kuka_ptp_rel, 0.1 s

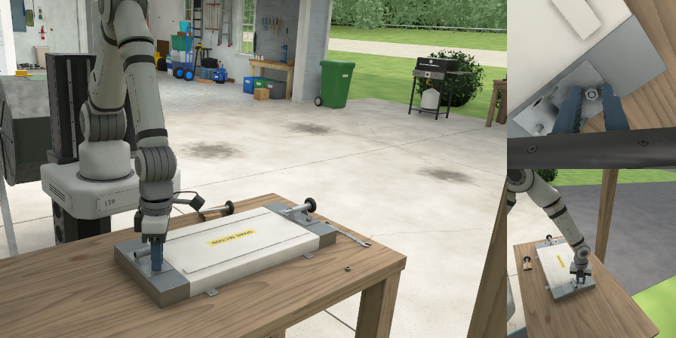R joints 12 33 119 0 27 115, 507 -91 63, 0 0 -100, 80 -60 0, 21. Torso joints 562. Base. Camera 1263 -531 563, -69 65 -31, 67 74 6

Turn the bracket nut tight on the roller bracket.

PTP_REL {A1 -0.03, A2 0.01, A3 0.03, A4 0.03, A5 -0.03, A6 -12.08}
